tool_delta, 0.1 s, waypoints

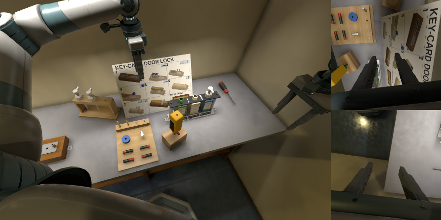R 464 448 311, 0 100 0, -26 0 97, 68. L -115 378 514, 1 100 0, -34 0 94, 47. Base. Camera 667, 0 78 62, 100 0 0

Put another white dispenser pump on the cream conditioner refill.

R500500500500500499500 L588530485500501437501 B500500500
